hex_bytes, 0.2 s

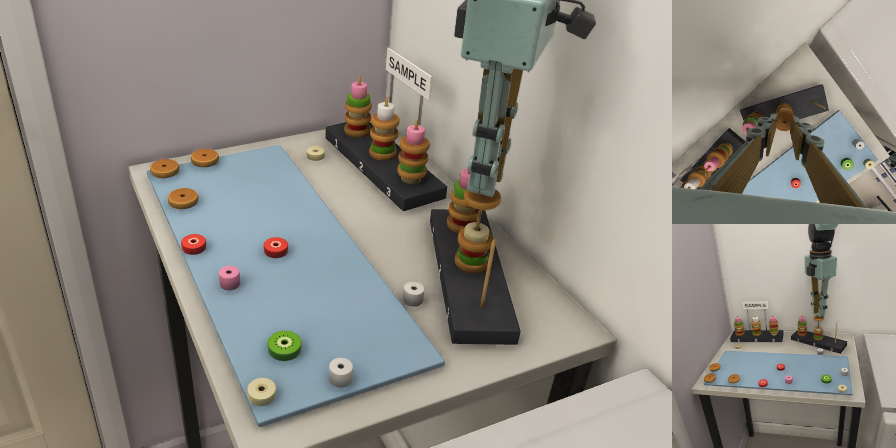R 204 481 794, 0 100 0, -42 0 -91, 28. Camera 659, 1 58 81, 100 -2 0

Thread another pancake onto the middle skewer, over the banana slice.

800802904800800800D7B
